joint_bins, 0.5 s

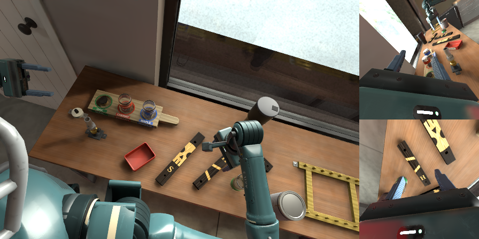R joints 121 110 -107 119 -92 106 -104, 266 -491 141, -1 1 -100, 90 43 0, 78. L joints 41 51 -44 104 145 -53 53, 440 87 217, 0 -100 0, -65 0 -76, 68. Torso joints 289. Base. Camera 65 -269 783, 45 -11 -89, 4 -99 14

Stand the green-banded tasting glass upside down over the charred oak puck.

56 156 180 90 129 103 75 180 128 128 128 128 128 128 128 157 129 128 128 128
